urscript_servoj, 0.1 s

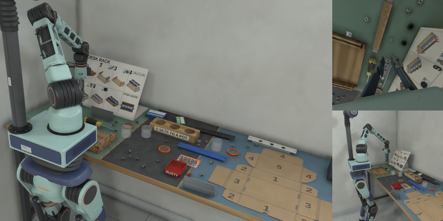R joints -61 44 -43 102 38 50 56, 467 241 115, 0 -1 -100, 83 56 0, 24. Torso joints 425. Base. Camera -980 -825 962, 83 32 -45, 40 -91 9
servoj([-1.0623, 0.7744, -0.7535, 1.7736, 0.6617, 0.8698, 0.9848])
rq_move(211)
set_torso([0.425])
set_base([0.000, 0.000, 0.0000])

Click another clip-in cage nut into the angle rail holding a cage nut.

servoj([-1.1467, 0.8616, -0.7932, 1.7065, 0.7495, 0.9020, 1.3175])
